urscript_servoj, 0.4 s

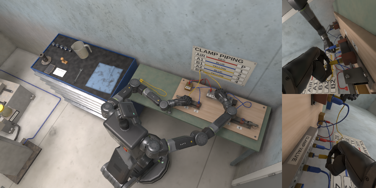R joints 77 35 -48 30 137 -66 -155, 743 -311 105, 90 30 -31, -25 95 20, 0, tips 17 40 106, 19 51 108, 7 45 63, -10 44 56, -22 42 50. L joints 77 10 -93 100 -22 -56 20, 554 -147 97, 99 1 -16, -5 97 -24, 0, tips 16 -39 106, 19 -53 108, 6 -45 62, -10 -43 56, -22 -42 50. Torso joints 234. Base. Camera -91 -534 1594, 25 42 -87, 66 -73 -16
servoj([1.3370, 0.6074, -0.8439, 0.5314, 2.3959, -1.1443, -2.7034]) # right
rq_move(255) # right
set_thumb([0.017, 0.040, 0.106]) # right
set_index([0.019, 0.051, 0.108]) # right
set_middle([0.007, 0.045, 0.063]) # right
set_ring([-0.010, 0.044, 0.056]) # right
set_little([-0.022, 0.042, 0.050]) # right
servoj([1.3413, 0.1726, -1.6161, 1.7468, -0.3834, -0.9734, 0.3536]) # left
rq_move(255) # left
set_thumb([0.016, -0.039, 0.106]) # left
set_index([0.019, -0.053, 0.108]) # left
set_middle([0.006, -0.045, 0.062]) # left
set_ring([-0.010, -0.043, 0.056]) # left
set_little([-0.022, -0.042, 0.050]) # left
set_torso([0.234])
set_base([0.000, 0.000, 0.0000])

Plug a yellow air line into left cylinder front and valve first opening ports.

servoj([1.3394, 0.5897, -0.8361, 0.4852, 2.3945, -1.1643, -2.7310]) # right
set_thumb([0.019, 0.050, 0.100]) # right
set_index([0.021, 0.041, 0.101]) # right
set_middle([0.006, 0.045, 0.063]) # right
set_ring([-0.011, 0.044, 0.055]) # right
servoj([1.3275, 0.1726, -1.6293, 1.7353, -0.3921, -0.9672, 0.3617]) # left
set_thumb([0.021, -0.060, 0.091]) # left
set_index([0.024, -0.032, 0.092]) # left
set_middle([0.006, -0.044, 0.063]) # left
set_little([-0.021, -0.041, 0.051]) # left
set_base([0.000, 0.000, 0.0001])
